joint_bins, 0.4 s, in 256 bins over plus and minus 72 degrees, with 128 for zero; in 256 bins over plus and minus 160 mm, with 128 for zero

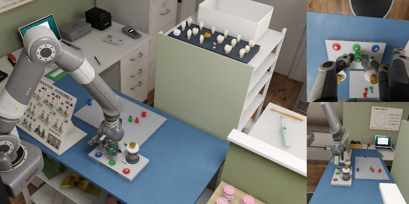R joints 36 26 -1 125 -4 36 -133, 404 -246 109, 0 5 -100, 13 99 5, 17, tips 0 -21 175, 30 107 171, 0 19 177, -30 100 174. Torso joints 871. Base. Camera -502 -842 1274, 71 31 -63, 44 -90 4

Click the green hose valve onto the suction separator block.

129 136 129 128 130 118 129 3 128 128 128 128 128 128 128 127 127 128 127 129 128 128 128 128
